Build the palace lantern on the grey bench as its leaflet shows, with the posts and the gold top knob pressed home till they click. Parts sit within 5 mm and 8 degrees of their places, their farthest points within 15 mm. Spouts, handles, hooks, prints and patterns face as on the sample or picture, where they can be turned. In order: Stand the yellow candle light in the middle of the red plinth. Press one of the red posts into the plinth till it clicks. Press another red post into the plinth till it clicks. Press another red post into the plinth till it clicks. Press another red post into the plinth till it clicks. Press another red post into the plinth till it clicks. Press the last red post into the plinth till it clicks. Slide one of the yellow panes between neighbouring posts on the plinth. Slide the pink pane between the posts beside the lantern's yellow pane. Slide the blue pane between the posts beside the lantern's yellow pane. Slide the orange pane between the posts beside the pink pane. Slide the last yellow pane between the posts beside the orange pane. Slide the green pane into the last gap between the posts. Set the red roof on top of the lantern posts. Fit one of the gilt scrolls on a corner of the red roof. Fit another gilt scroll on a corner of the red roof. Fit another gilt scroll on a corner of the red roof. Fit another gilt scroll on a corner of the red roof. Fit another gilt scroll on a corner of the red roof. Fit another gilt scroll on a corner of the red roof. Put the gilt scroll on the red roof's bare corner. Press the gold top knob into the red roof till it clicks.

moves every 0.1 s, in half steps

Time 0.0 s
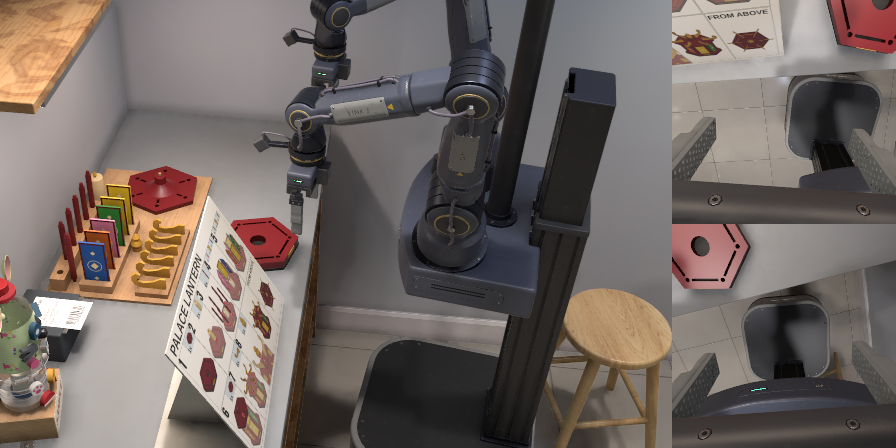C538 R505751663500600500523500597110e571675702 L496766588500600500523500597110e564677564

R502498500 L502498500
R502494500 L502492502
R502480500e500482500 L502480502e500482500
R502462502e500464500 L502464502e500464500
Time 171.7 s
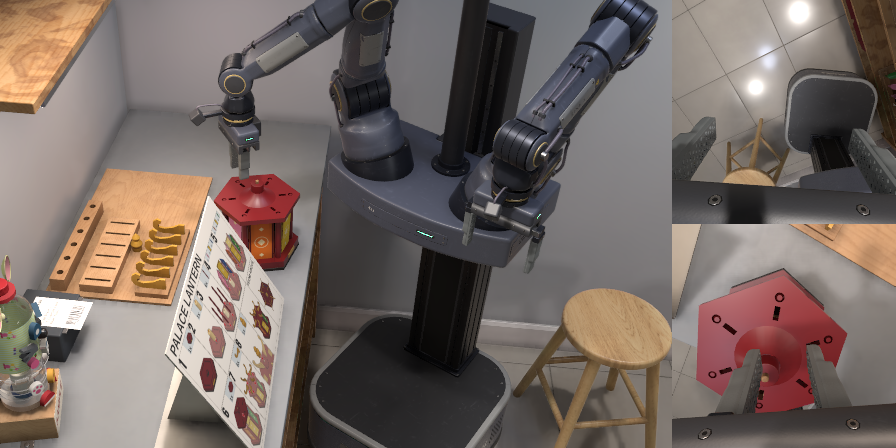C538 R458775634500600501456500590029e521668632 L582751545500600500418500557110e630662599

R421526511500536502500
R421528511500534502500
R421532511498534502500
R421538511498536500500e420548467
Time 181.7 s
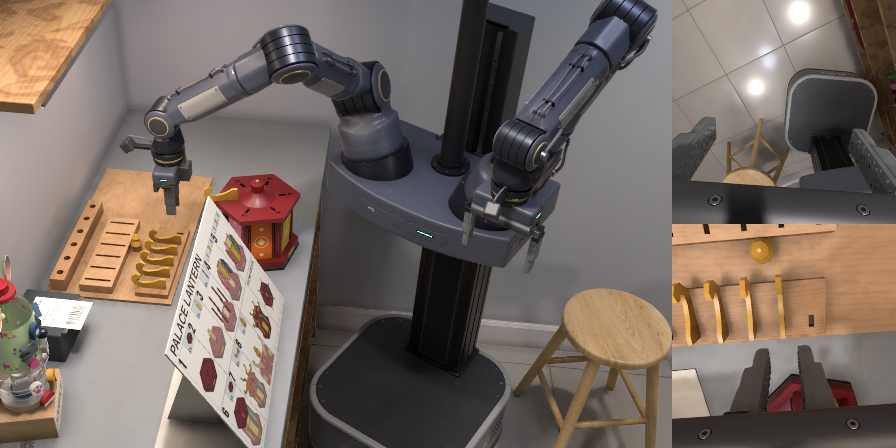C538 R423799628500600501507499600022e485694614 L582751545500600500418500557110e630662599

R498556502
R500534502
R502516500500500502500
hold
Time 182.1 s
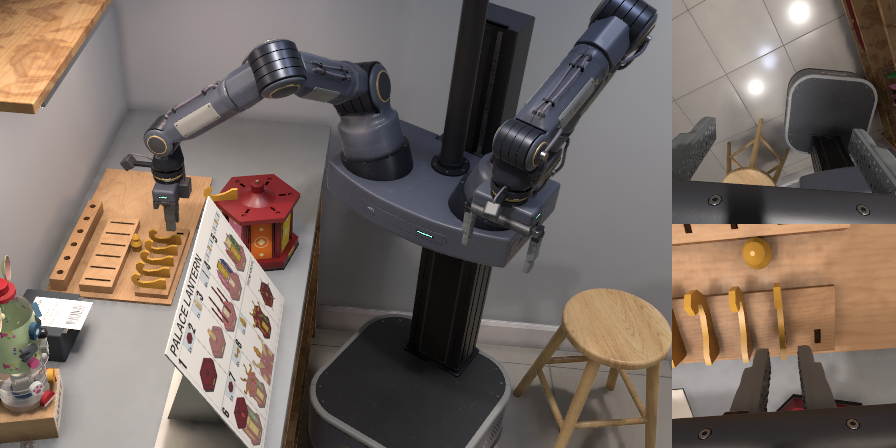C538 R423808628500600500507500600022e481700613 L582751545500600500418500557110e630662599

hold
hold
R500508500
R500520500500502500500
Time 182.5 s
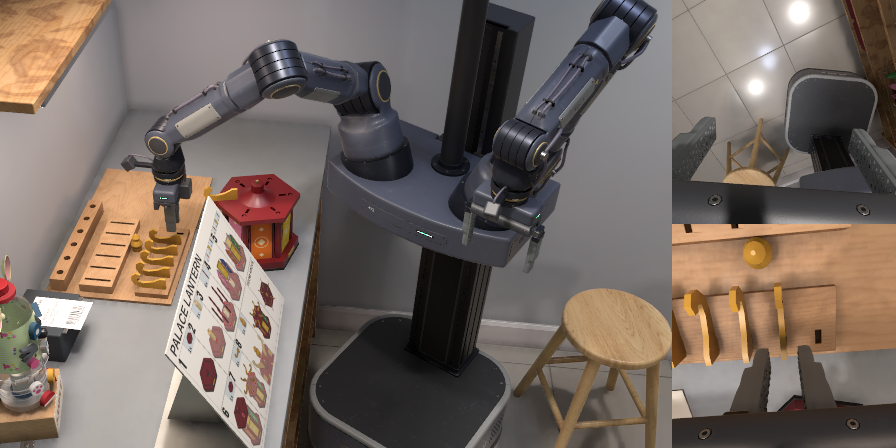C538 R423809628500600500507500600022e481700612 L582751545500600500418500557110e630662599

R502536500
R502546500
R502540502
R500524502500500500478
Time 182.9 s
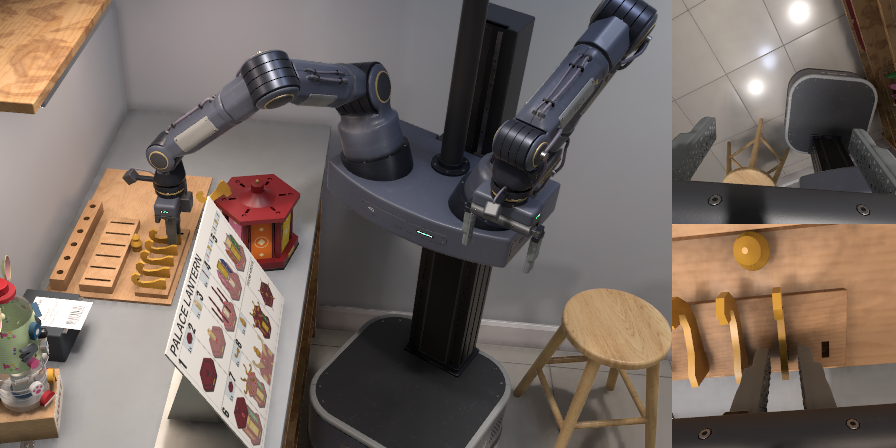C538 R423818628500600500508500600022e477705612 L582751545500600500418500557110e630662599

R500512502
hold
hold
hold
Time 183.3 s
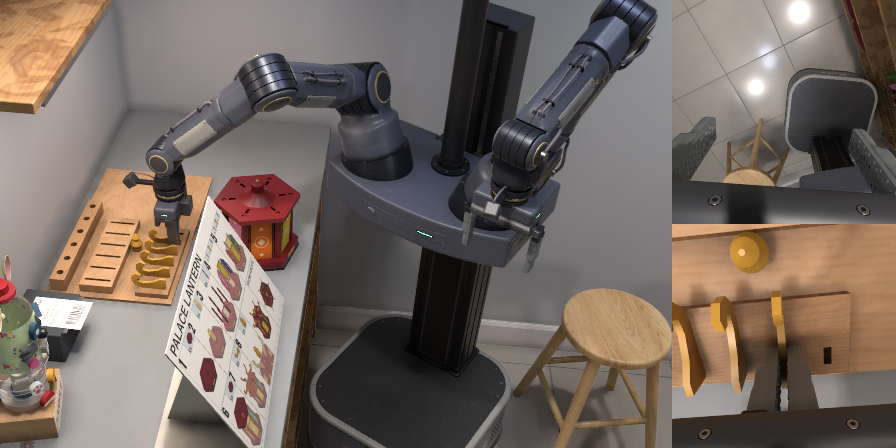C538 R423819628500600500508500600005e477706612 L582751545500600500418500557110e630662599

hold
hold
hold
R502486502
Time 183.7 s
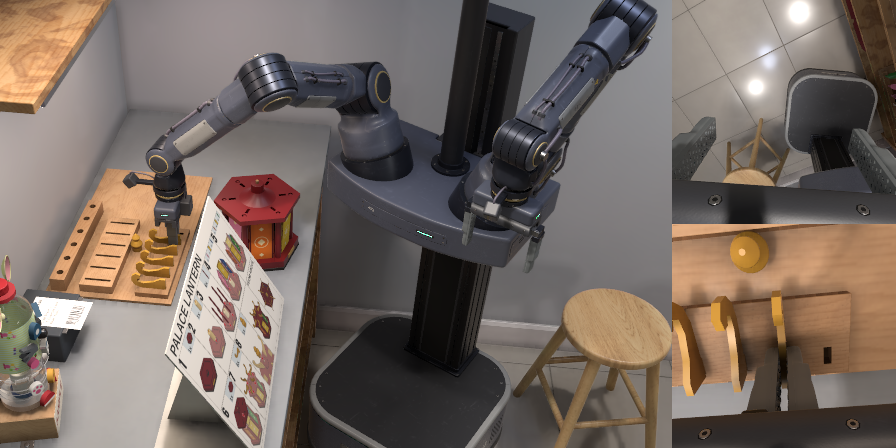C538 R423819628500600500508500600005e477706612 L582751545500600500418500557110e630662599

R502470502
R502444500e524470501
R502420500e534458504
R504404502e540450508
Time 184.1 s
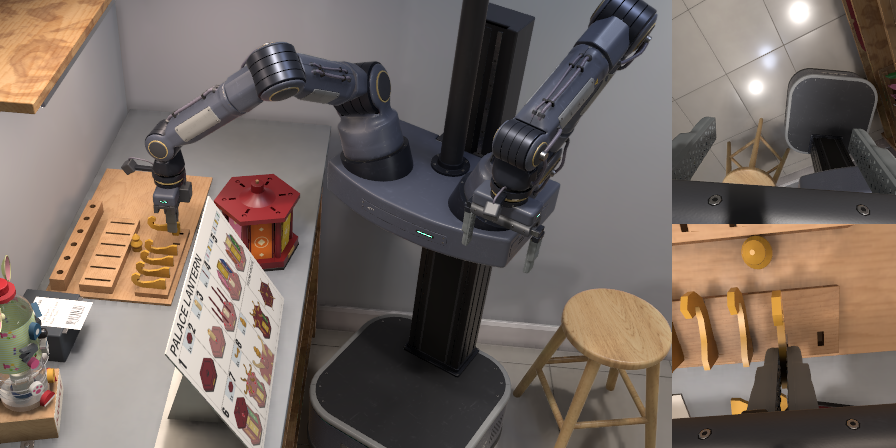C538 R423810628500600500508500600005e481699613 L582751545500600500418500557110e630662599

R508396504500504500500e543446513
R516398507500510500500e547446515
R521406511500514500500e549452515
R531422516500518500500e549460513
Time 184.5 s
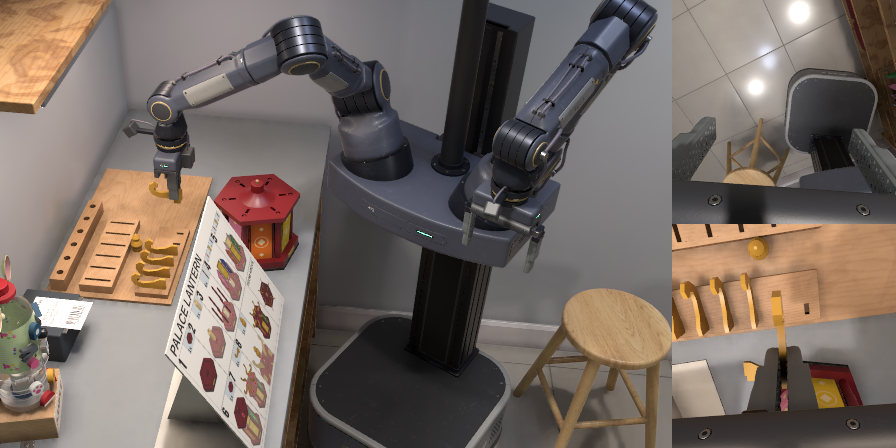C538 R426786629500600500514500599005e492687616 L582751545500600500418500557110e630662599

R541434519500524498500e552466509
R551450521500530500500
R557468526502534500500
R560482528500536498500
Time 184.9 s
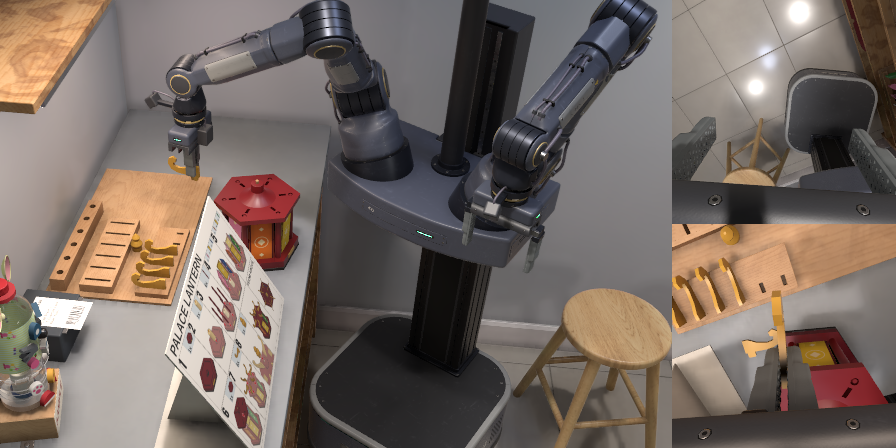C538 R436775634499600500536500593005e504680618 L582751545500600500418500557110e630662599

R562494528500536498500
R564500528500536500500
R562504528500538500500e549504487
R558510528500536500500
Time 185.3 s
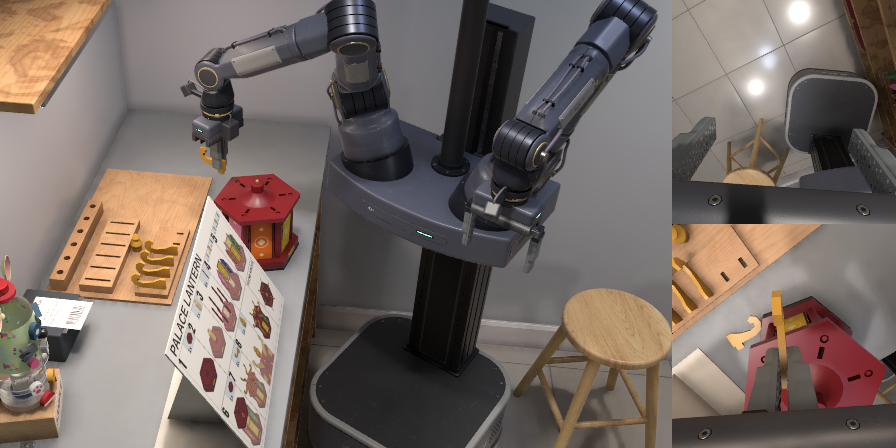C538 R450775639500600500561501580005e515679617 L582751545500600500418500557110e630662599

R553518525502532500500
R541530519500524500500
R527538514500516498500
R511532509
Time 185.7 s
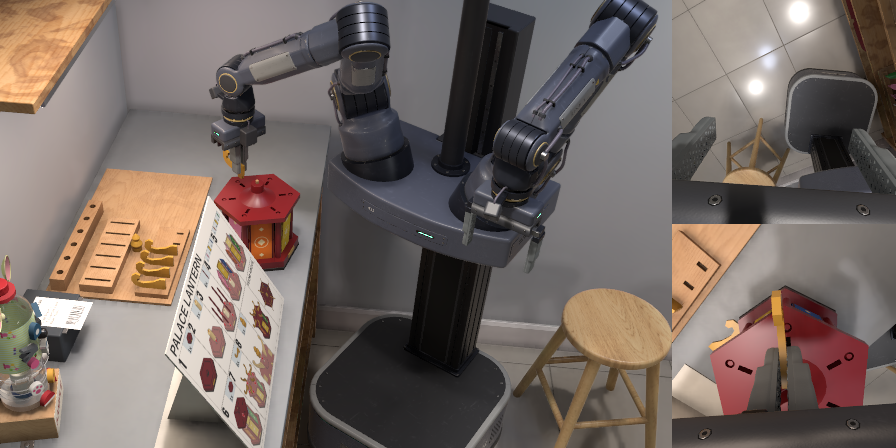C538 R459781643500600500574500567005e519681615 L582751545500600500418500557110e630662599

R504520504500502500500
hold
hold
hold
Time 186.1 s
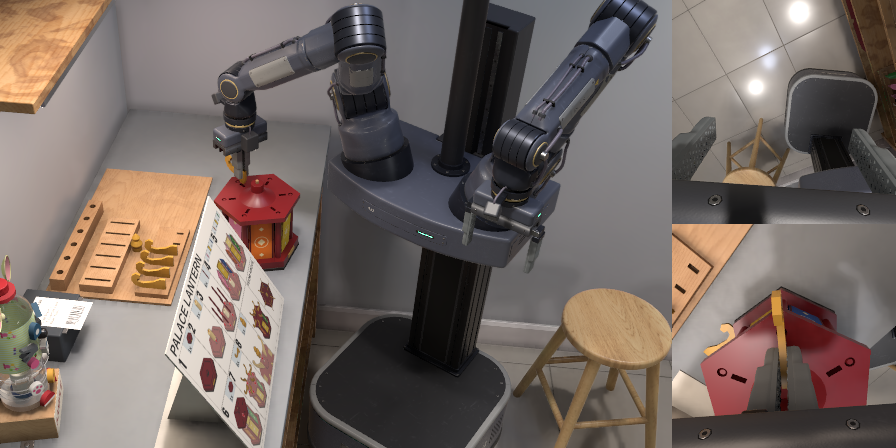C538 R460783644500600500575500566005e517681614 L582751545500600500418500557110e630662599

R500500500
hold
R500504502
R502508504
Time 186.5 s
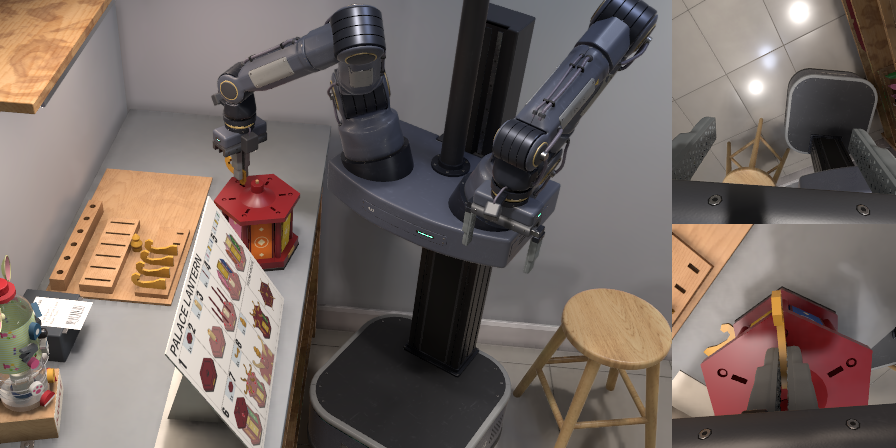C538 R460784643500600500575500566005e517681614 L582751545500600500418500557110e630662599

R502508502
R500504502
R498502502
R498502500
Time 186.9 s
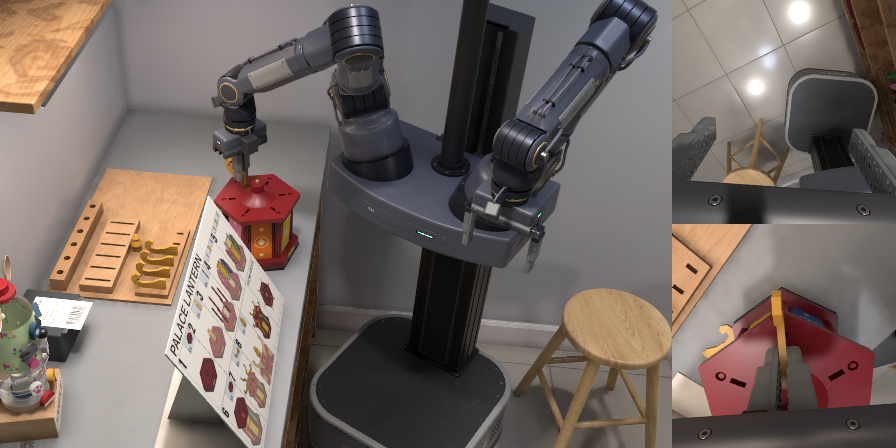C538 R459785643500600500575500566005e516681614 L582751545500600500418500557110e630662599

R498502498
hold
R498502500
R500506502
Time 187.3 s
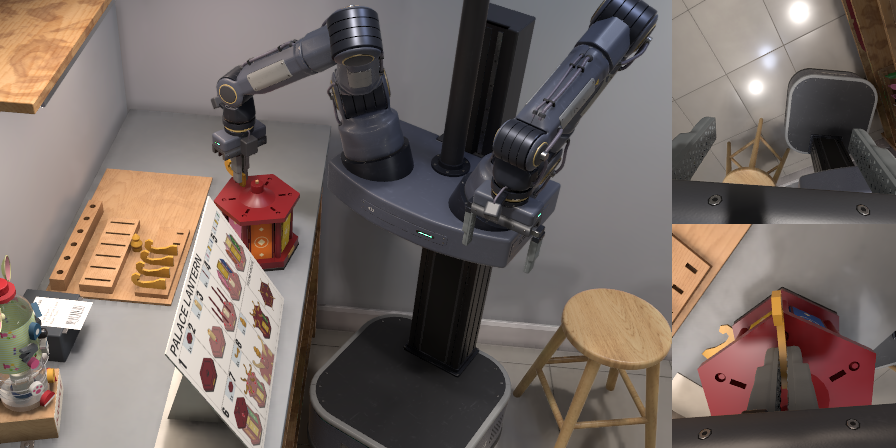C538 R459786643501600500575499566005e516682614 L582751545500600500418500557110e630662599

R500508502
R502510504
R502508504
hold
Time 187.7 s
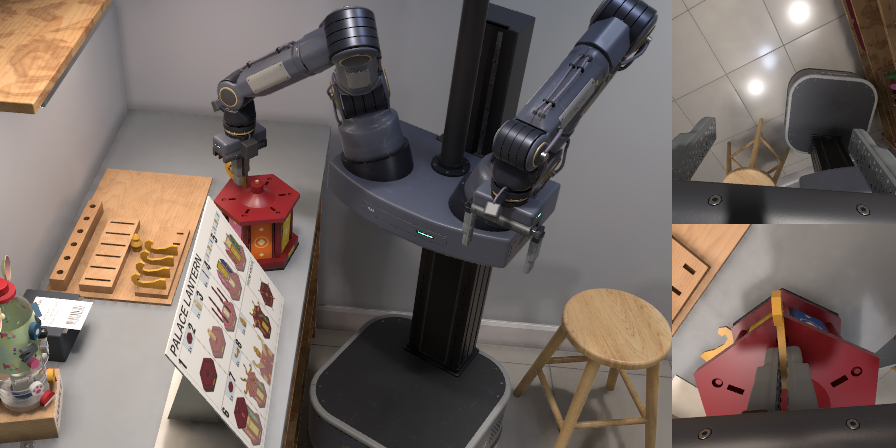C538 R459788643500600500575500566005e514682614 L582751545500600500418500557110e630662599

hold
R502500502500500500517
hold
hold
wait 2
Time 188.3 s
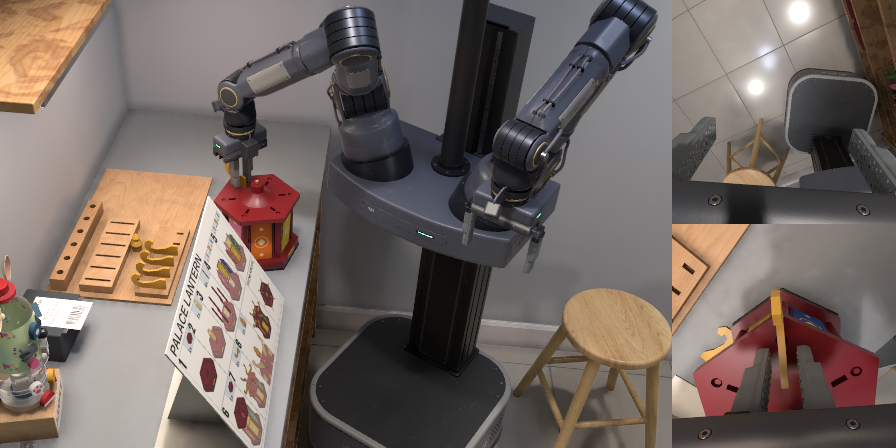C538 R460788643500600500575500566022e514682614 L582751545500600500418500557110e630663599

hold
R500498502
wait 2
R500498502
R500496502
R502488502
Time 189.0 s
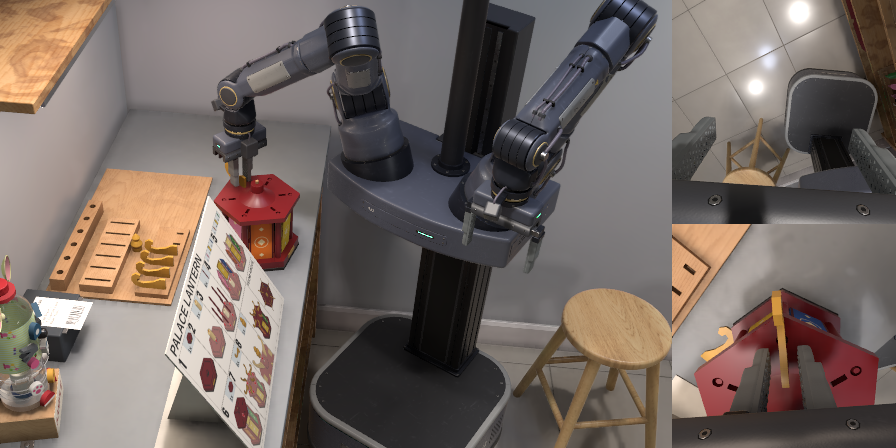C538 R459787643500600500575500566022e514682614 L582751545500600500418500557110e630662599

R502476502e518498499
R500456500500498500500e530494502
R494442498500496500500e532488508
R481448489500488500500e515490509
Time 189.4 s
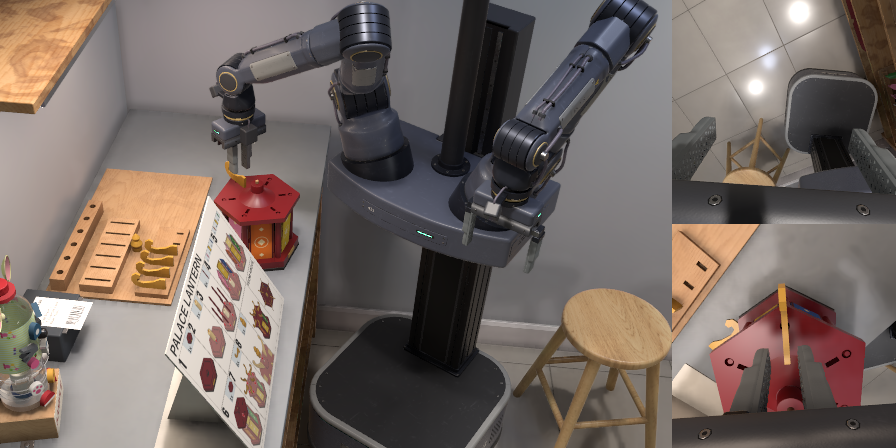C538 R458777643500600500573500568022e520680615 L582751545500600500418500557110e630662599

R463464478500478500500
R450482469500470500500
R442492464500466500500
R440498462500464500500
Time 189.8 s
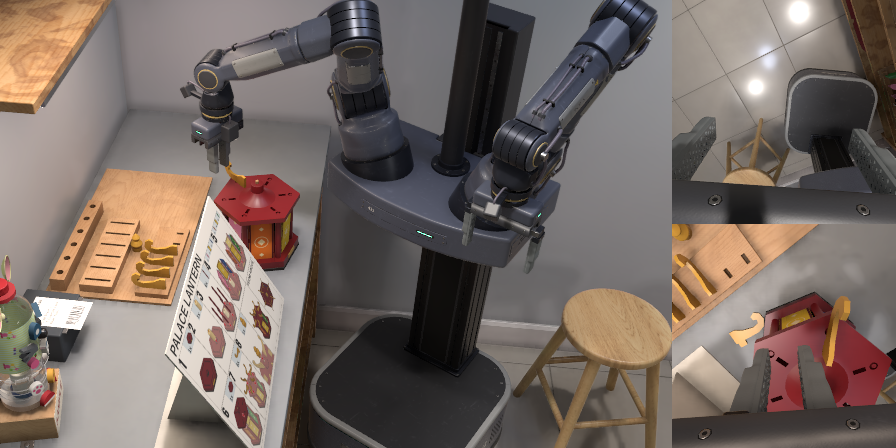C538 R447774635500600501555499583022e515679616 L582751545500600500418500557110e630662599

R440502462498464500500
R440506462498464500500e450514495
R442512464500466500500e452522491
R446524467500468502500e452524491
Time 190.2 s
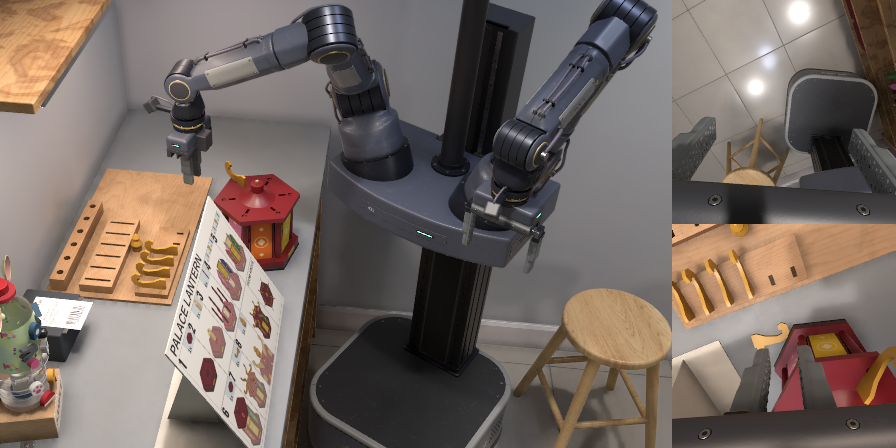C538 R434776627501600501531499595022e504682616 L582751545500600500418500557110e630662599

R454534471498472502500e452526493
R458550473498474500500e451532489
R461564478500476500500e449542485
R471578482500482502500e453546483
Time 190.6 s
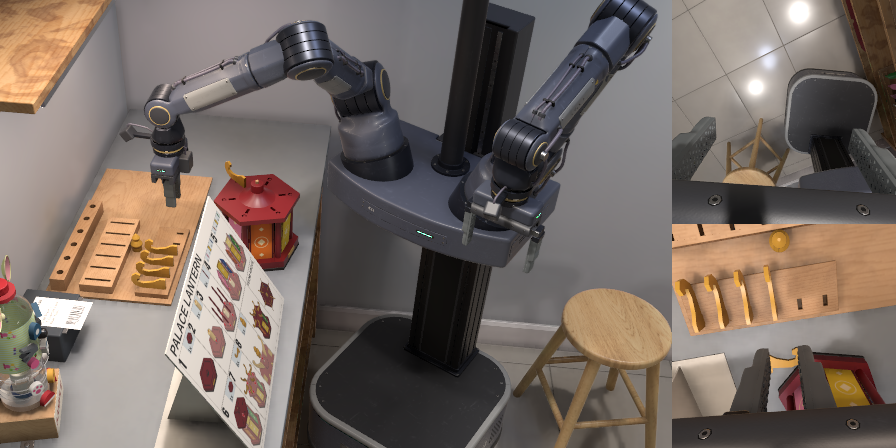C538 R425788621500600501513499599022e493690613 L582751545500600500418500557110e630662599

R479590487498488502500e455550483
R488586493498492500500e461550486
R494572498500496500500
R498548500
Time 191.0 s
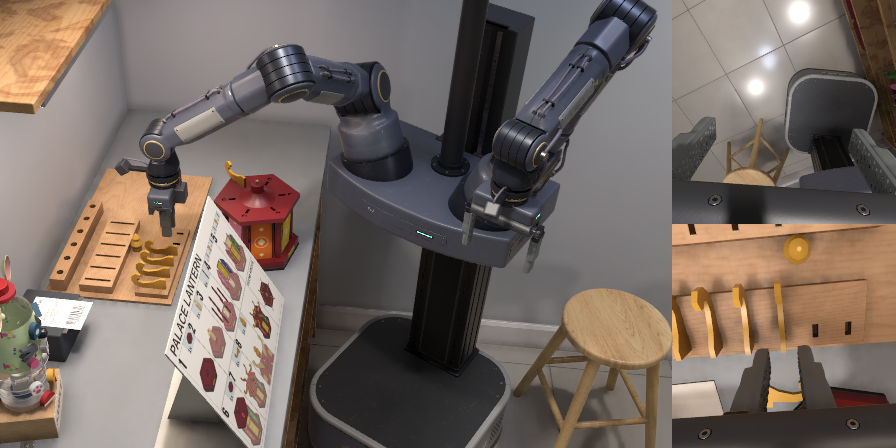C538 R422806619501600500507499600022e485700610 L582751545500600500418500557110e630662599

R502528502
R502510502
hold
hold
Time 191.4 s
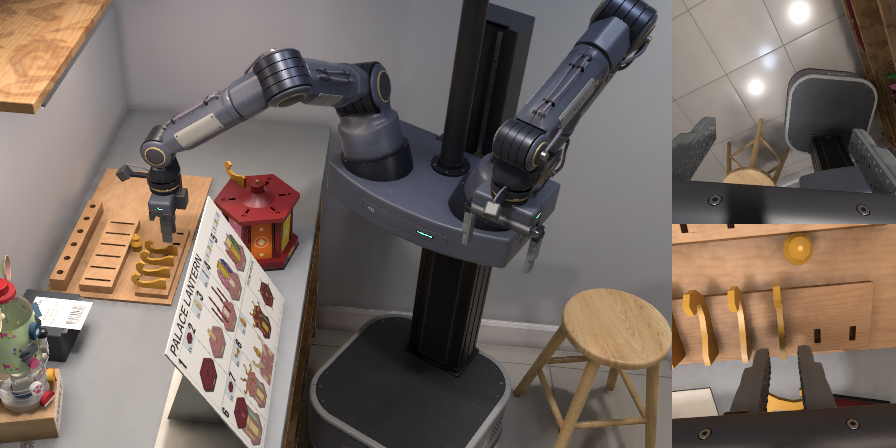C538 R422808619500600500508500600022e484702609 L582751545500600500418500557110e630662599

R500508500
R500520498
R502536500
R502546502
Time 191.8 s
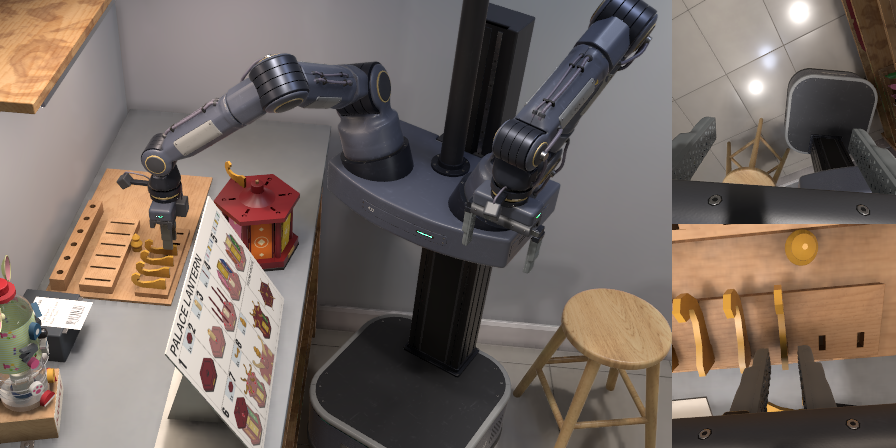C538 R422815619500600500508499600022e482705609 L582751545500600500418500557110e630662599

R500538502
R500524500500500500478
R502510502
R502504502
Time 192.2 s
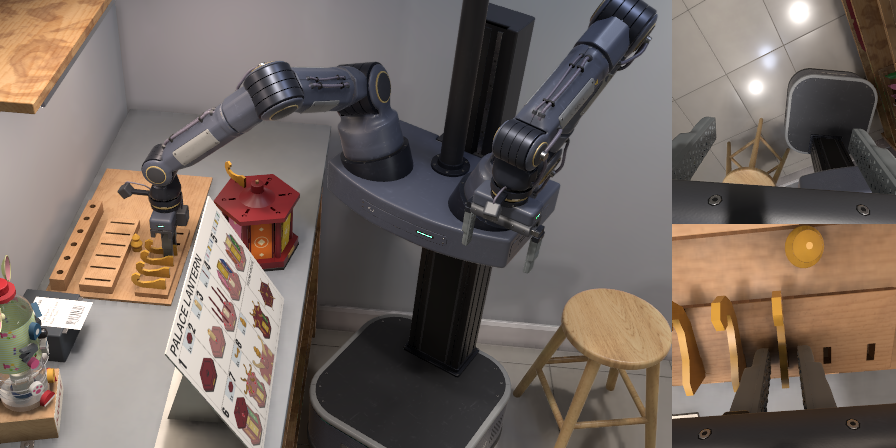C538 R422819619500600501508499600022e480709608 L582751545500600500418500557110e630662599

hold
hold
hold
hold
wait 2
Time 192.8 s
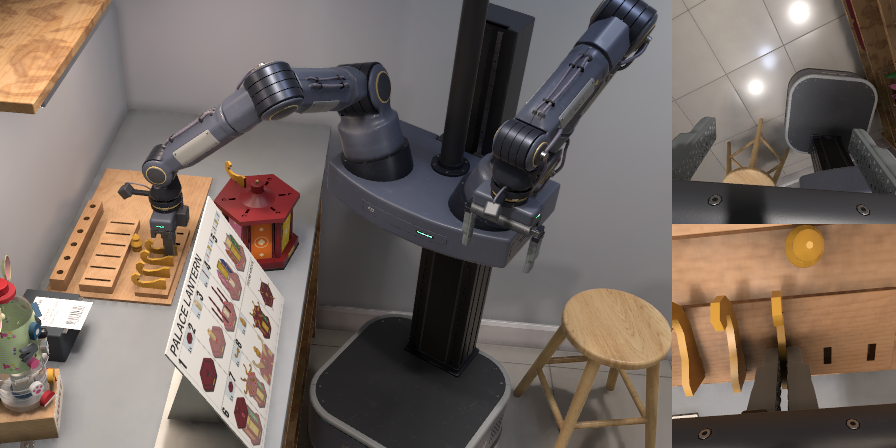C538 R422820619500600501508499600005e480709608 L582751545500600500418500557110e630662599

R500484502e508496497
R500468502e514484499
R502442500e522466505
R504418500498498500500e529452510
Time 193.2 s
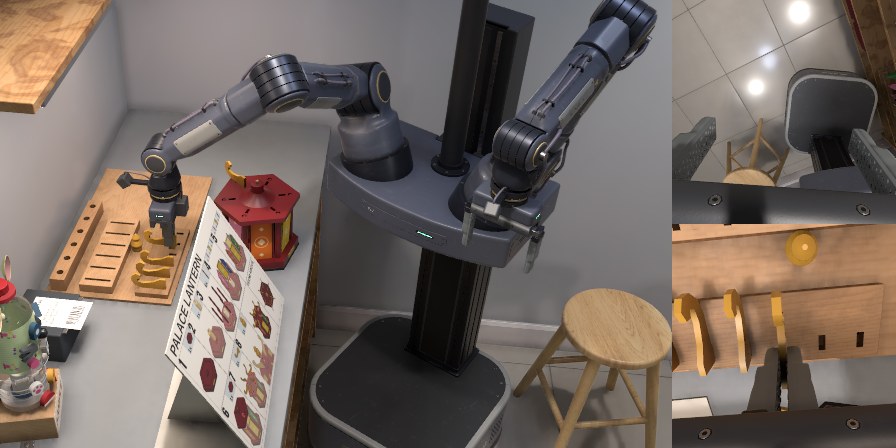C538 R422810619500600500507500600005e482705609 L582751545500600500418500557110e630662599

R508400500500494500500
R514398503500488500500
R522402501500482500500
R528416502500476500500e547448519
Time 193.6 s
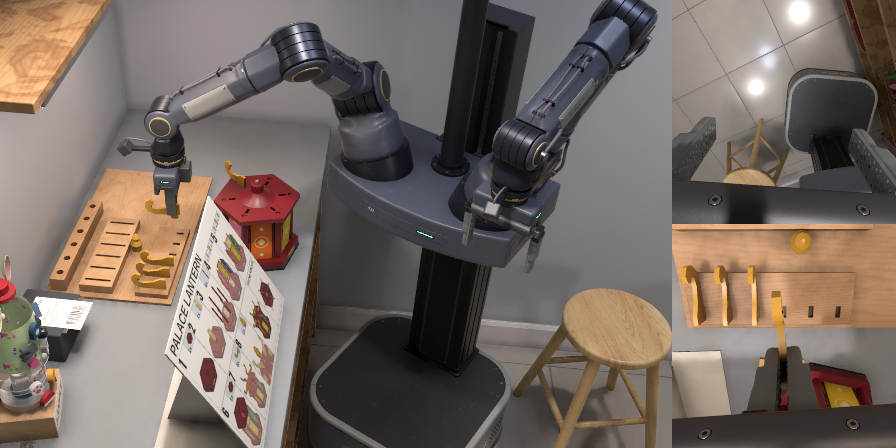C538 R426789619500600500497500600005e491691613 L582751545500600500418500557110e630662599

R532426502500470500500
R536440502502468500500
R540454501502466500500
R542466501500464498500
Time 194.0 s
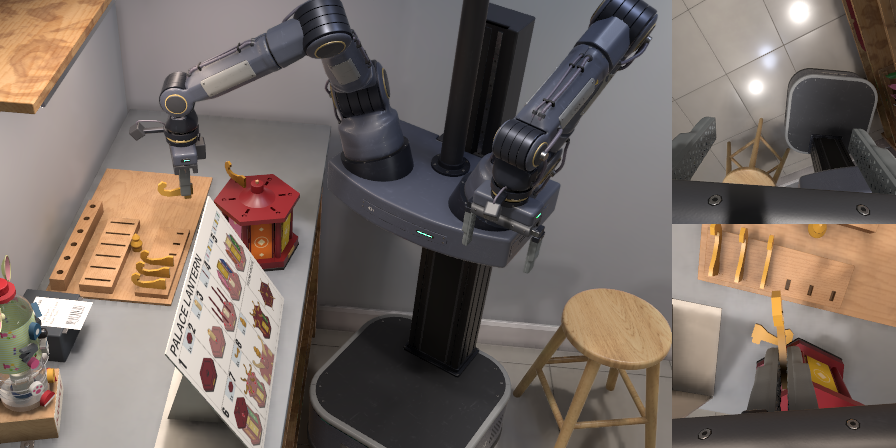C538 R433778619499600500475500597005e501681619 L582751545500600500418500557110e630662599

R542474501500462498500
R542482503500462500500
R544490503500462500500e533476522
R544494501500464500500
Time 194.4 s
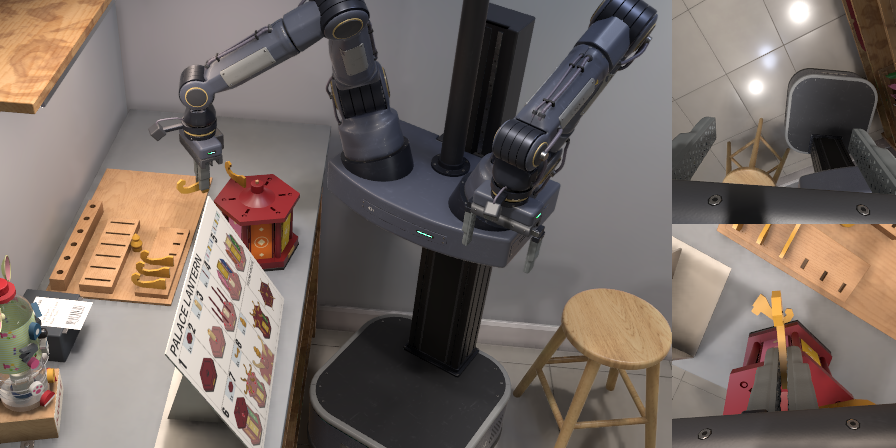C538 R443774619500600500446500584005e508674625 L582751545500600500418500557110e630662599

R542494501500462500500
R542496501500462500500
R542496501500462500500
R544498501500462500500
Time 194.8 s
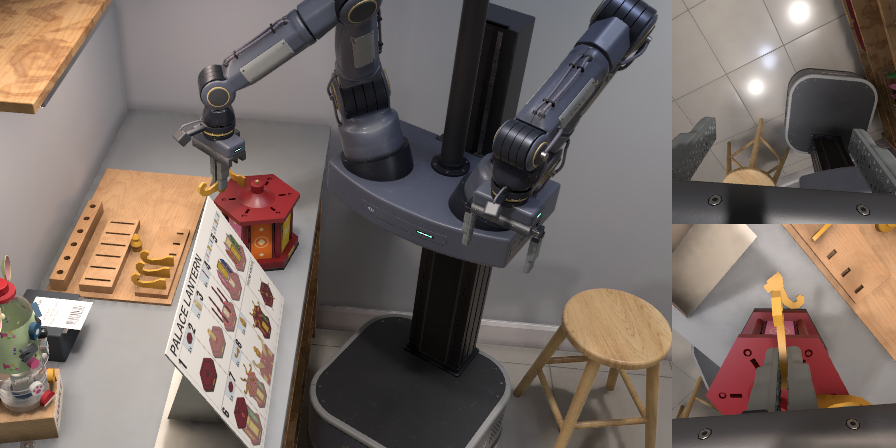C538 R452773618500600500424500565005e514669631 L582751545500600500418500557110e630662599

R544500503500462500500
R542504503500464498500e519488521
R540514500500464498500e513492515
R538524502500468500500e505492510
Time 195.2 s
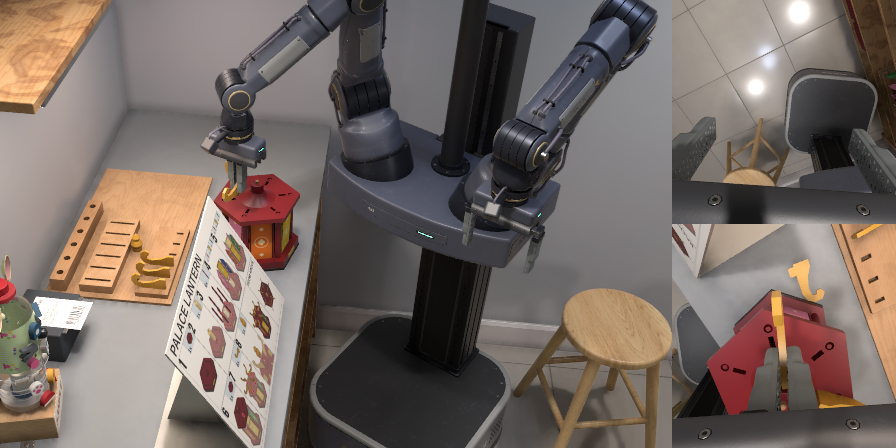C538 R461775618500600500409500541005e518666636 L582751545500600500418500557110e630663599

R528536502500476500500
R518542501500484500500
R508536502500492500500
R502520504
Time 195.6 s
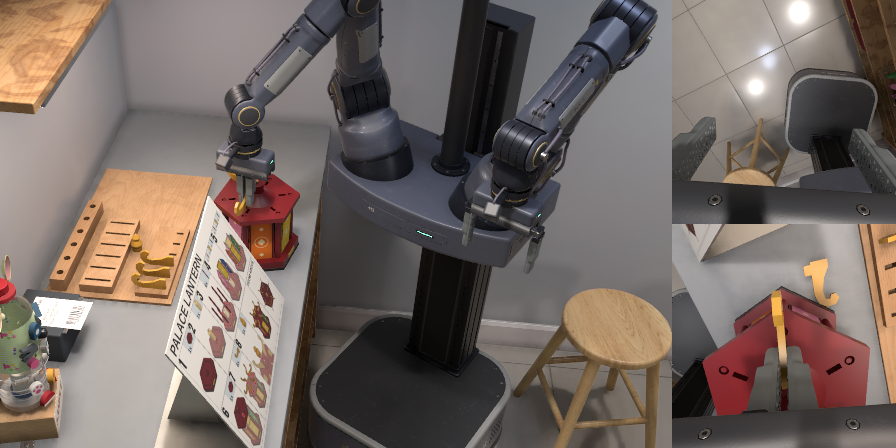C538 R464783618500600500405500532005e515666635 L582751545500600500418500557110e630662599

R502508502
hold
hold
hold
R500502502
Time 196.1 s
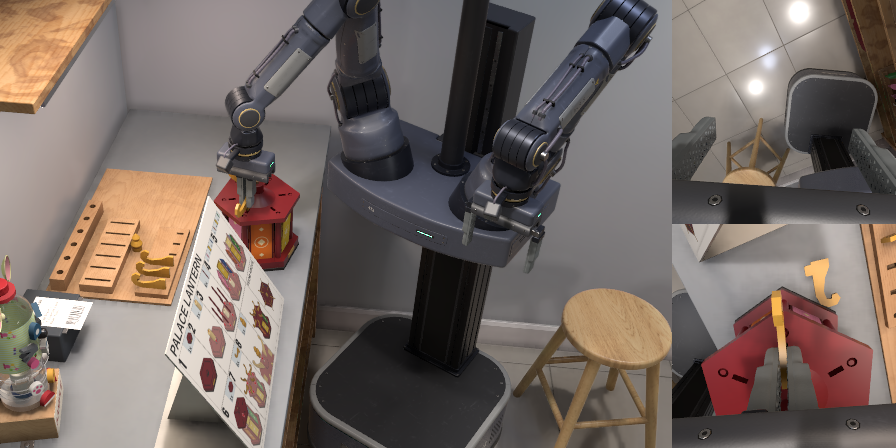C538 R465784618500600500405500532005e514667634 L582751545500600500418500557110e630662599

R500506500
R502506500
R500504502
hold
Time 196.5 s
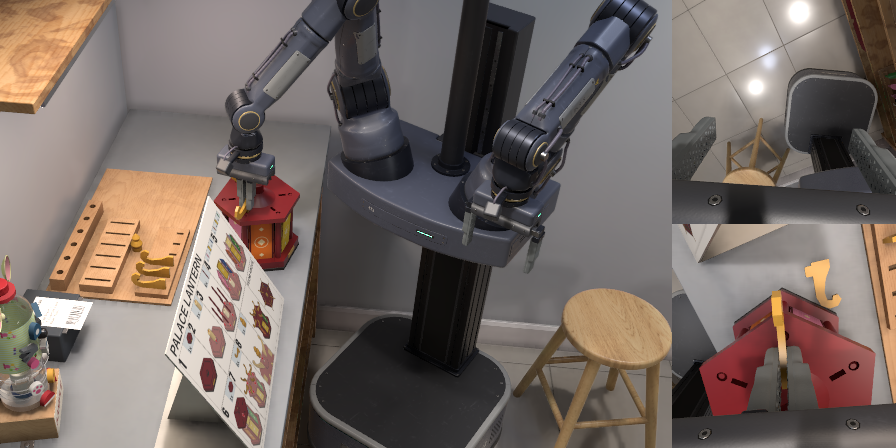C538 R465785618500600500405500532005e513667634 L582751545500600500418500557110e630662599

R498502504
hold
R498500502
R498502502
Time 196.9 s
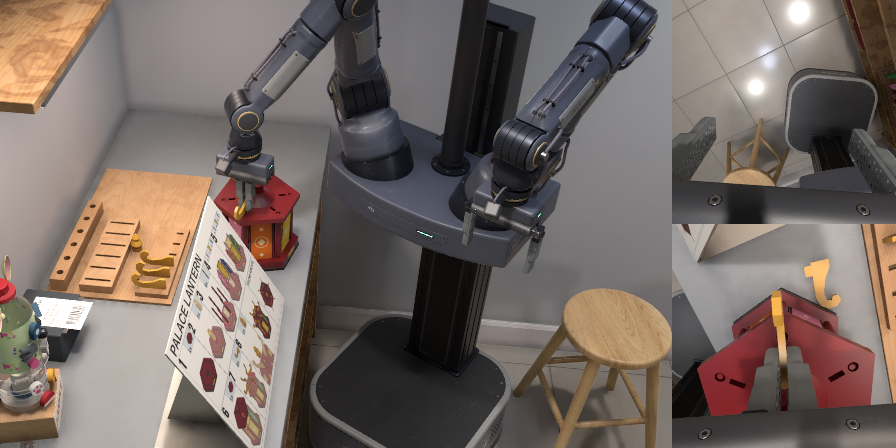C538 R464786618500600500405500532005e513667633 L582751545500600500418500557110e630662599

R500504502
R502506502
R502510502
R502510502
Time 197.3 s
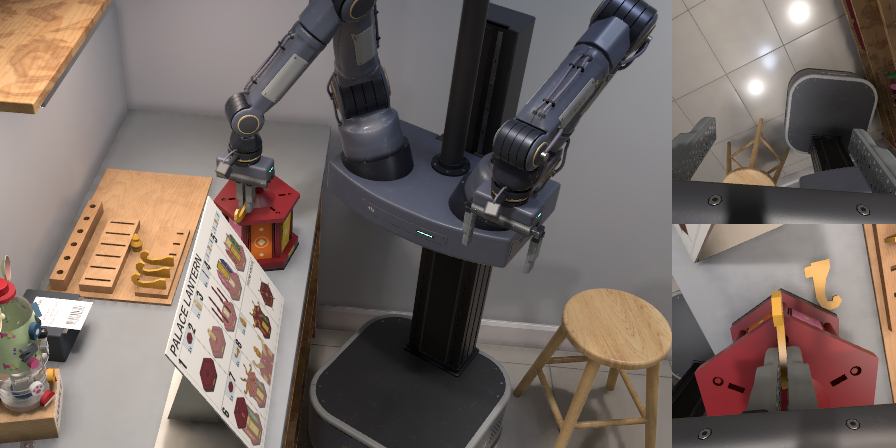C538 R464788618500600500405500532005e512668633 L582751545500600500418500557110e630662599

hold
hold
R502500500500500500517
hold
hold
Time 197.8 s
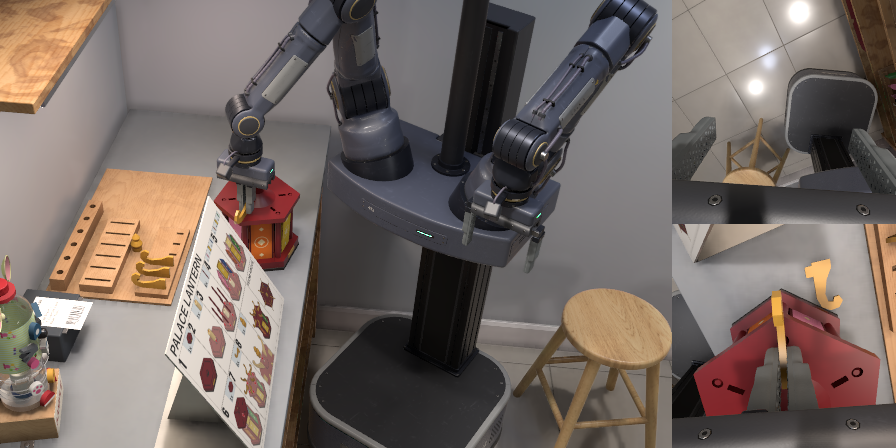C538 R464788618500600501405500532005e512668632 L582751545500600500418500557110e630662599

R500498502
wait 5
R502498502
hold
R502490502
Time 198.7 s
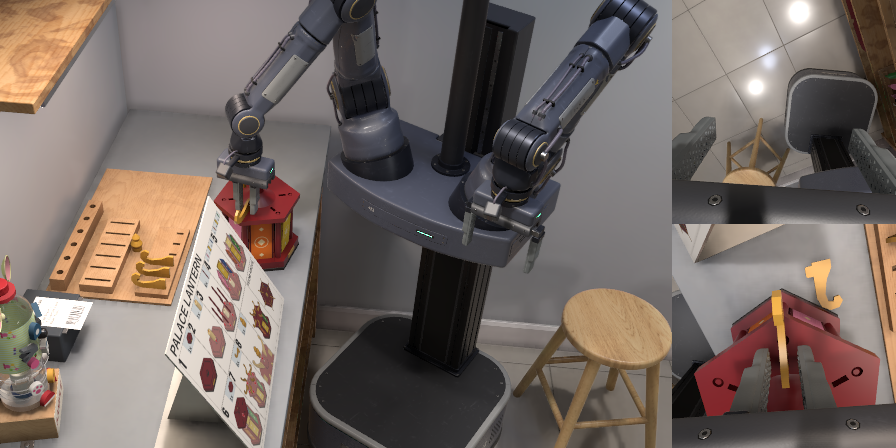C538 R465788618500600500405500532022e512668632 L582751545500600500418500557110e630662599

R500480502
R498462502
R498446502500502500500e530484526
R490446499500510500500e529490518
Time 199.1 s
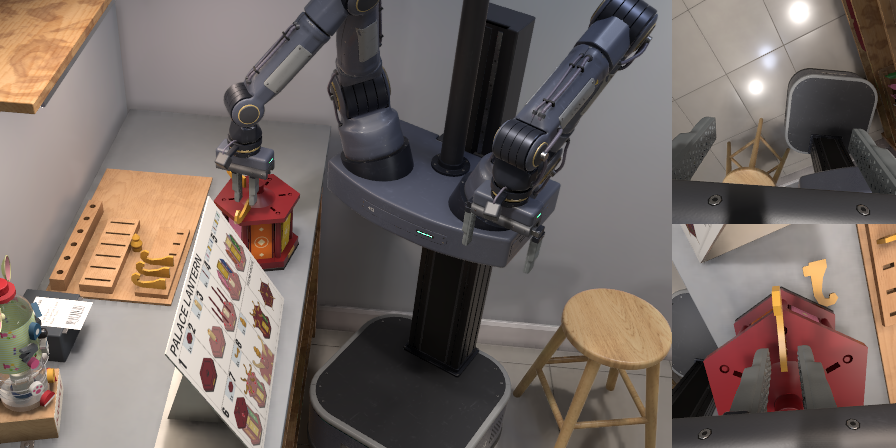C538 R464780618500600500405500532022e516666637 L582751545500600500418500557110e630662599

R480460497500520500500e514500501
R468476496500528500500e499508484
R460488494500534500500e490514471
R458494493500536500500e484518467
